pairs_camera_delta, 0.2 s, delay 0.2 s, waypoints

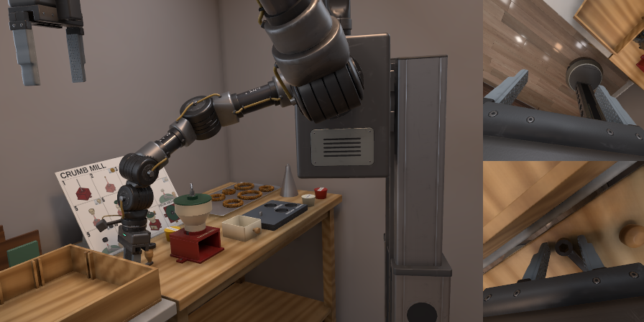R -302 304 1243, -8 99 9, -56 -12 82, 46. L -275 -127 678, 6 98 20, 19 -21 96, 110. Base. Camera 539, -6 -98 -20

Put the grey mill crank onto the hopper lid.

R: position x=+0 y=+0 z=+0 grip=-40 | L: position x=+0 y=+0 z=+0 | base forward=+0 left=+0 turn_left=+0.0
